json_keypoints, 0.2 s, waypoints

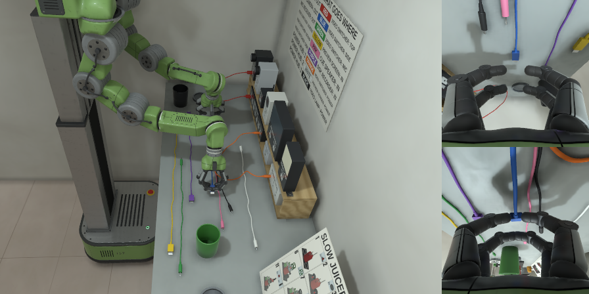R 446 -382 36, 0 -37 -93, 100 -1 0, 14, tips 18 -13 130, 18 17 131, -18 4 131, -18 -5 131. L 457 52 92, 1 42 -91, -100 2 0, 26, tips 19 21 130, 18 -21 130, -18 -21 130, -18 21 131. Base. Camera 318 -1247 1070, 12 73 -68, 99 -8 9
{"right": {"points": [446.9, -336.8, 147.4, 429.4, -381.5, 36.1, 463.5, -381.9, 36.2], "thumb": [18.0, -13.4, 130.3], "index": [18.4, 16.7, 130.6], "middle": [-18.4, 4.3, 130.9], "ring": [-18.4, -5.4, 130.6]}, "left": {"points": [456.3, 0.9, 200.4, 434.1, 52.3, 91.8, 479.9, 51.3, 91.6], "thumb": [18.7, 20.9, 130.5], "index": [18.4, -20.9, 130.3], "middle": [-18.4, -21.2, 130.2], "ring": [-18.4, 21.2, 130.8]}, "base": [0.0, 0.0, 0.000]}

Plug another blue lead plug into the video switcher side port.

{"right": {"points": [446.9, -336.9, 147.4, 436.5, -381.6, 36.1, 456.5, -381.9, 36.1], "thumb": [18.3, 3.5, 119.0], "index": [18.4, -9.5, 113.8], "middle": [-18.4, -21.2, 109.4], "ring": [-18.4, 20.2, 109.6]}, "left": {"points": [455.8, 0.1, 196.4, 434.2, 54.7, 89.3, 479.9, 53.7, 89.3], "index": [18.4, -21.0, 130.3], "middle": [-18.4, -21.3, 130.2], "ring": [-18.4, 21.3, 130.7]}, "base": [-0.1, 0.0, -0.001]}
